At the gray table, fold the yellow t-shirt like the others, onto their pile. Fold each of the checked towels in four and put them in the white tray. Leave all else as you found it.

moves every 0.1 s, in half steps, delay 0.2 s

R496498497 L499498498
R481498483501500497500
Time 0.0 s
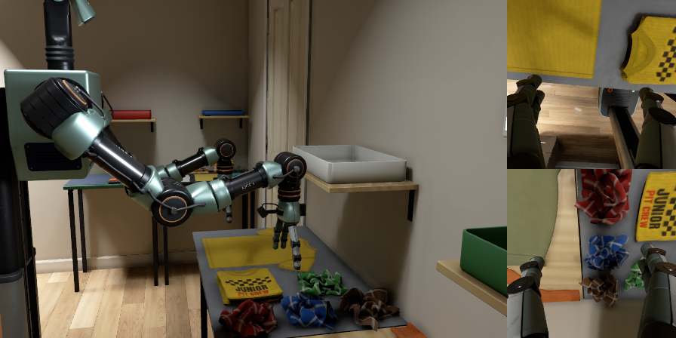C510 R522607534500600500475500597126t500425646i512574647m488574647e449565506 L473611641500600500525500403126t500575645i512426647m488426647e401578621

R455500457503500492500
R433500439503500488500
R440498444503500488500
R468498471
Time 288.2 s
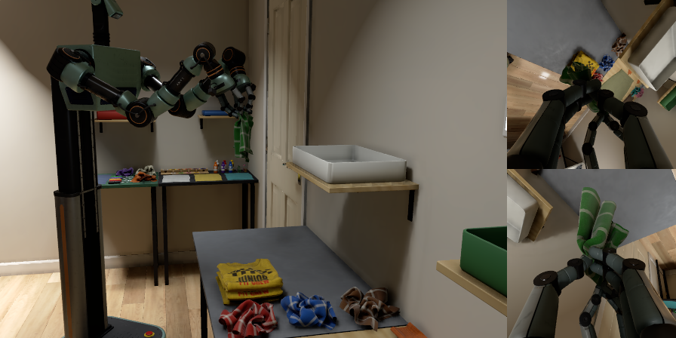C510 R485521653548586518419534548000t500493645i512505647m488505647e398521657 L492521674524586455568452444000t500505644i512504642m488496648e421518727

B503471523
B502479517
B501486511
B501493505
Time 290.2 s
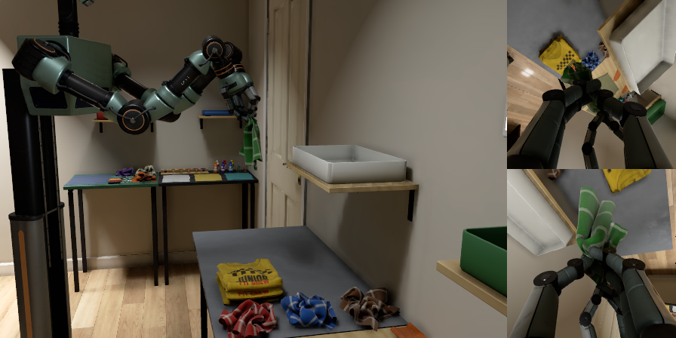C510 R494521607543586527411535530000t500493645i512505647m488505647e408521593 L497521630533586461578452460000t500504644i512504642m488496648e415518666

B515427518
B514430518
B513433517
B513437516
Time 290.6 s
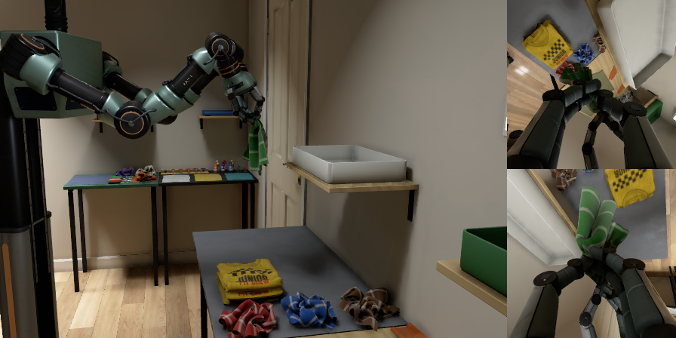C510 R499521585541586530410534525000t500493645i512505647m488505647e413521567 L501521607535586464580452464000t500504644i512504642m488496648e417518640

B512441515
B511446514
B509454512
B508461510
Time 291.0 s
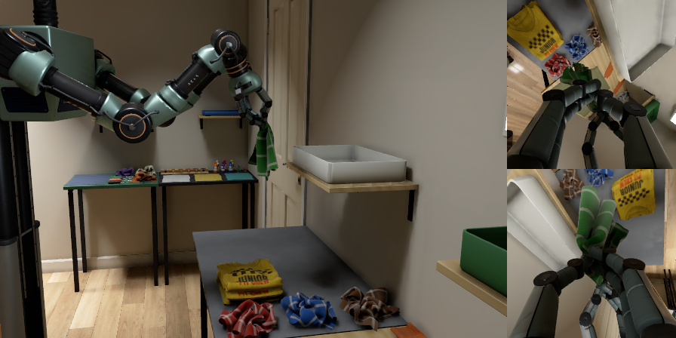C510 R504521566540586532408534521000t500493645i512505647m488505647e420521543 L505521588537586465582452468000t500504644i512504642m488496648e420518617

B507466509
B505473507
B503481505
B502489503
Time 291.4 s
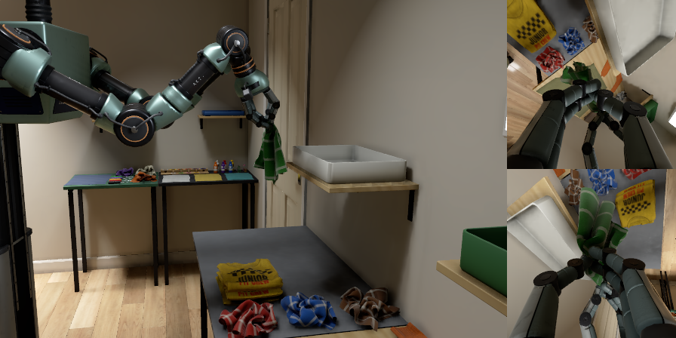C510 R508521553539586533408534518000t500493645i512505647m488505647e424521529 L508521576538586467583452470000t500504644i512504642m488496648e422519602

hold
hold
hold
hold
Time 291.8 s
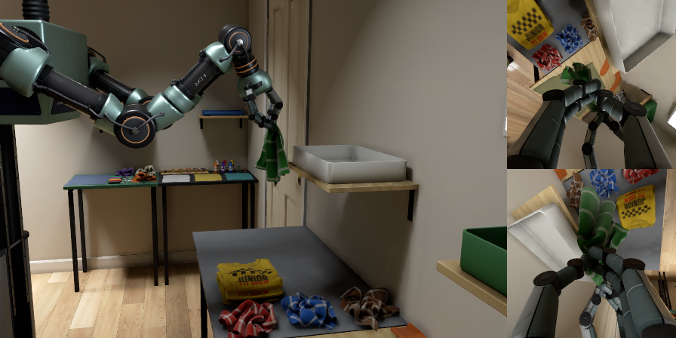C510 R510521549538586534408534517000t500493645i512505647m488505647e426521524 L509521572538586467583452471000t500504644i512504642m488496648e423519597

hold
hold
hold
hold
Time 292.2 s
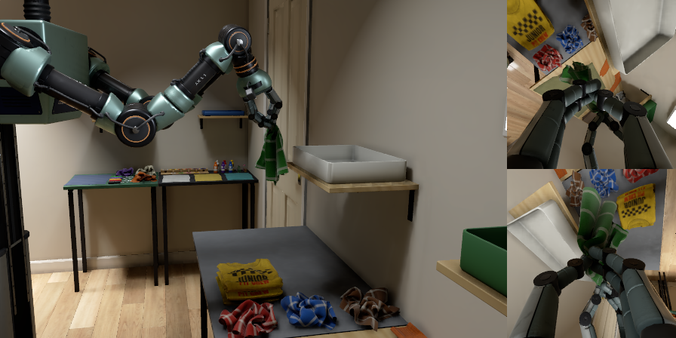C510 R509521551538586533408534517000t500493645i512505647m488505647e426521524 L509521574538586467583452472000t500504644i512504642m488496648e423518598

hold
hold
R496498502 L496498502
hold
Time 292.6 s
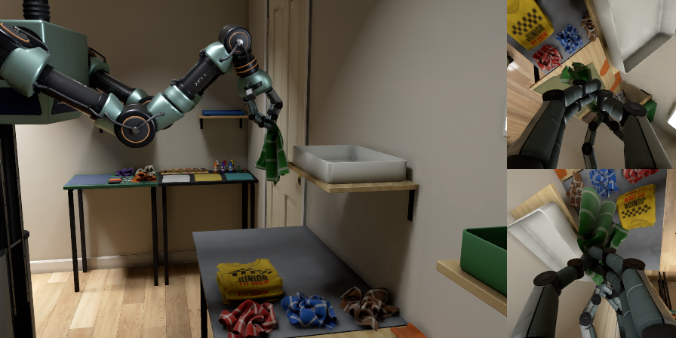C510 R510521550538586533408534517000t500493645i512505647m488505647e426521524 L509521573538586467583452471000t500504644i512504642m488496648e423518597

hold
hold
hold
hold
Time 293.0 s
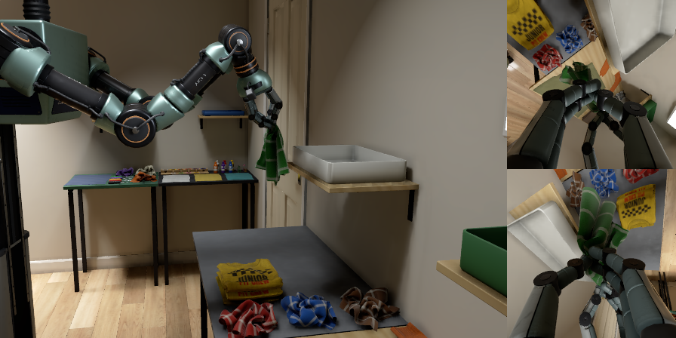C510 R510521550538586533408534517000t500493645i512505647m488505647e426521524 L509521573538586467583452471000t500504644i512504642m488496648e423518597

hold
R502514504499498503500 L501514502501500502500
R508532507498498505500 L504532505504500505500
R511540508497498508500 L508542507504498505500
R511540510497498508500 L510542506504498505500
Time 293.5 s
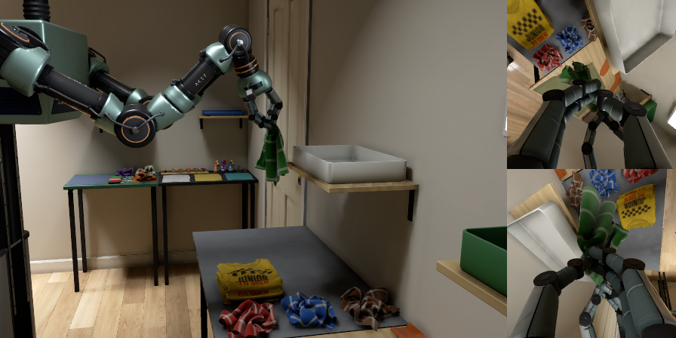C510 R510522551537586533407534516000t500493645i512505647m488505647e426521524 L509522573538586467583452471000t500504644i512504642m488496648e423519597

R511540510496498506500 L509540505504498505500
R509536509498498505500 L506536504504498505500
R503522505499498503500 L501522502502500504500
hold
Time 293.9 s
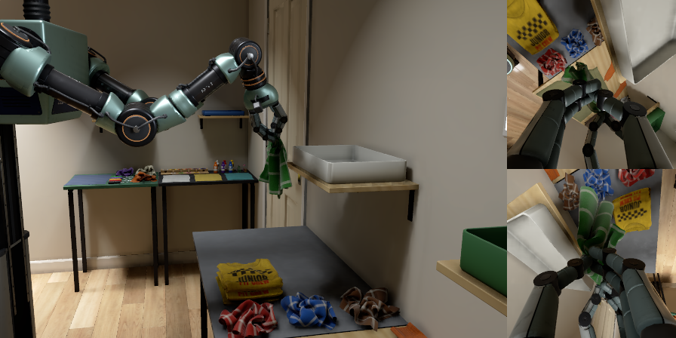C510 R513531553532589532405529514000t500493645i512505647m488505647e426521524 L512531574535589470585457471000t500504644i512504642m488496648e423520598

Li500511494
Lm500512493
hold
Lt500497499i500499501m500497500
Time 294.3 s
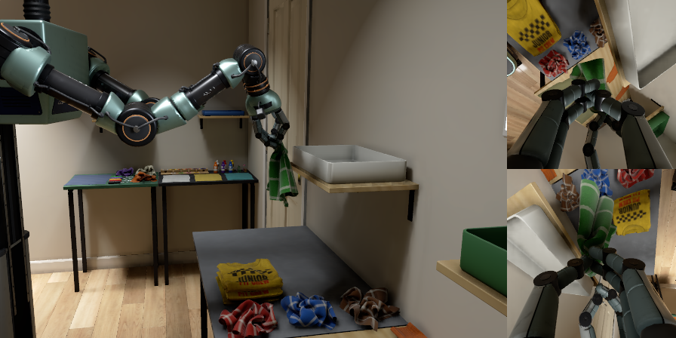C510 R514534553531590532405528513000t500493645i512505647m488505647e426521524 L512534574533590471586458470000t500500643i512503643m488505643e423520599

R498498501
Lt500497499m500498500
R498496501 Lt500499499i500499501m500498501
Lt500502500i500497502m500496502
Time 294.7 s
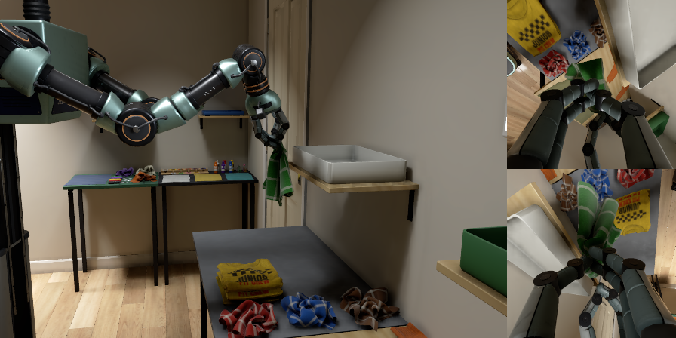C510 R514534553531590532405528513000t500493645i512505647m488505647e426521524 L512534574533590471586458470000t500501644i512501644m488503644e423520599

Lt500505501i500495503m500493502
hold
Li500495502
Lt500504500
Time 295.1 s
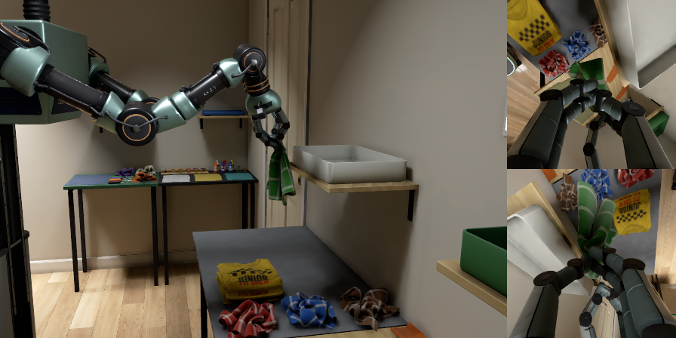C510 R514534553531590532405528513000t500493645i512505647m488505647e427520524 L512534574533590471586458470000t500502643i512500644m488502644e423520599

hold
hold
Lt500504501i500494503m500492503
Lt500504501
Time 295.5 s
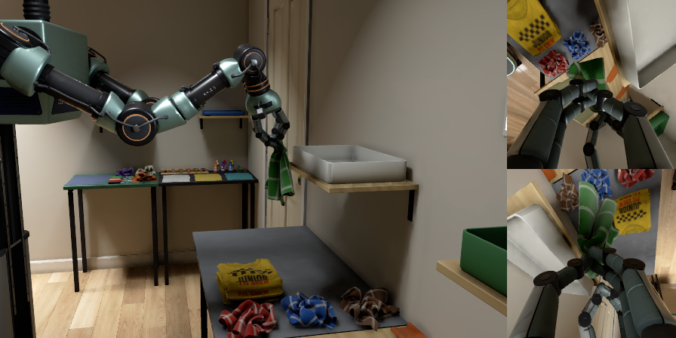C510 R514534553531590532405528513000t500493645i512505647m488505647e427520524 L512534574533590471586458470000t500502642i512500644m488502644e423520599

Lt500505501i500493503
Lm500491503
Lt500505501i500493503
Lt500506501
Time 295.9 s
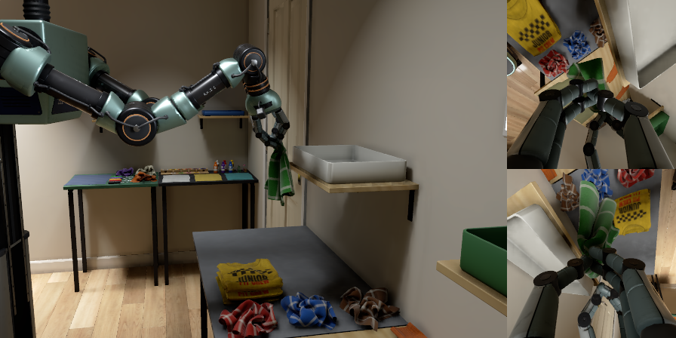C510 R514534553531590532405528513000t500493645i512505647m488505647e427520524 L512534574533590471586458470000t500503642i512500643m488502643e423520599

Li500492504m500490504
hold
hold
hold
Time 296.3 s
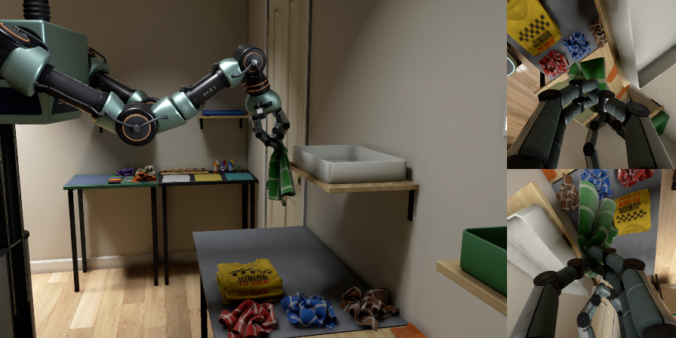C510 R514534553531590532405528513000t500493645i512505647m488505647e427520524 L512534574533590471586458470000t500503641i512500643m488502643e423520599

Li500499500
Li500502499
B501500500
Li500503499 B506499501
B516498502
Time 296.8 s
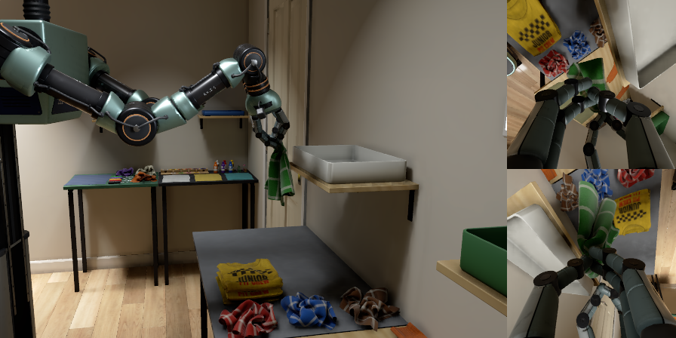C510 R514534553531590532405528513000t500493645i512505647m488505647e427520524 L512534574533590471586458470000t500503640i512493647m488502643e423520599

R502500499 B527497504
Li500502500 B536497506
B543496507
Li500502499 B549496507
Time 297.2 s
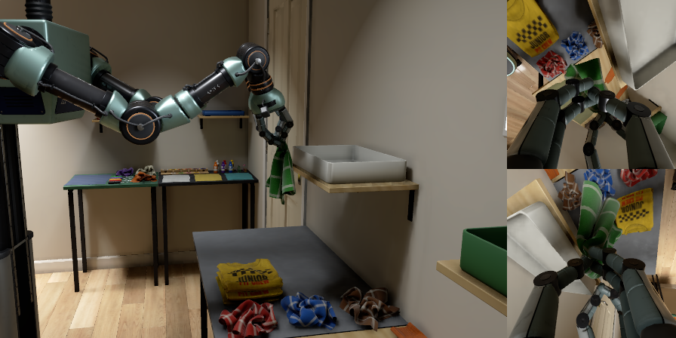C510 R518533554531590532405528513000t500493645i512505647m488505647e433520524 L516533575534589471586458471000t500503640i512495646m488502643e429519599

Li500502499 B552495508
Li500502499 B554495509
Li500502499 B553495508
B551495508
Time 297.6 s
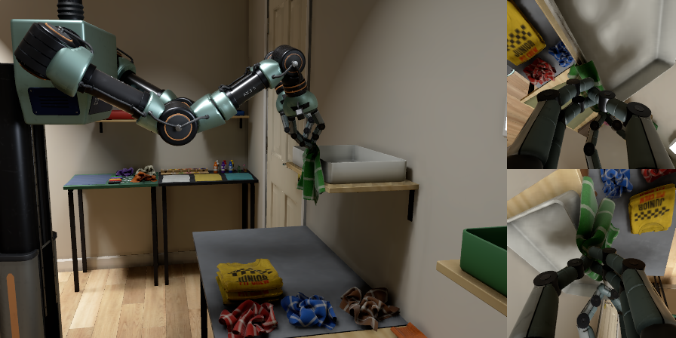C510 R540535557529590533404527511000t500493645i512505647m488505647e453520525 L538535578534590472587458473000t500504640i512495646m488502643e447519600

Li500503499 B545496507
B539496506
B533497505
B523498504
